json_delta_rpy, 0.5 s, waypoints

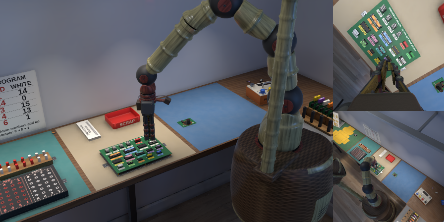R 488 266 100, -1 -1 -100, 66 -75 0, 13. Base. Camera -520 1213 990, 60 -63 -49, -73 -69 -1

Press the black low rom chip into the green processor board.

{"arm": {"position": {"x": 37.5, "y": 123.7, "z": -7.6}, "rotation": {"roll": 0.3, "pitch": -0.2, "yaw": 29.5}, "grip": 0.00}}
